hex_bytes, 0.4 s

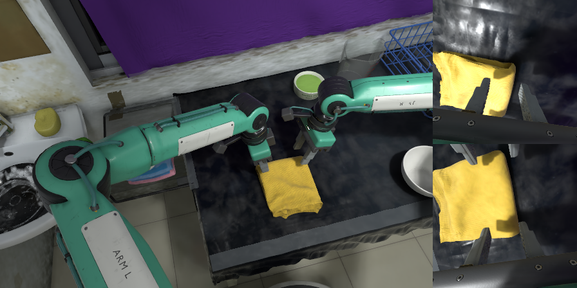R 199 716 406, -20 97 -14, -20 10 97, 44. L 87 716 386, 22 97 -6, -20 10 98, 45. Base. Camera 1536, -5 85 53, 100 6 0

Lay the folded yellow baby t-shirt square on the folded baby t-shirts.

80382E81282E80B8069A980C82F80B8148027FB976800800800
